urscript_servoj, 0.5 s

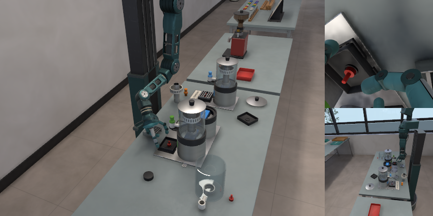R joints 106 0 79 48 -59 123, 94 -333 44, 27 1 -96, -45 89 -11, 84, tips 0 -68 153, -13 -8 127, -59 34 153. Torso joints 810. Base. Camera 632 -1422 1008, -35 77 -54, 92 38 -5
servoj([1.8544, -0.0009, 1.3782, 0.8323, -1.0254, 2.1458])
rq_move(110)
set_thumb([0.000, -0.068, 0.153])
set_index([-0.013, -0.008, 0.127])
set_middle([-0.059, 0.034, 0.153])
set_torso([0.810])
set_base([0.000, 0.000, 0.0000])

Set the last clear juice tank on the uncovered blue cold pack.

servoj([1.9081, 0.0111, 1.3712, 0.8363, -1.0690, 2.1104])
rq_move(108)
set_index([-0.013, -0.007, 0.126])
set_middle([-0.060, 0.034, 0.153])
set_base([0.000, 0.000, 0.0002])
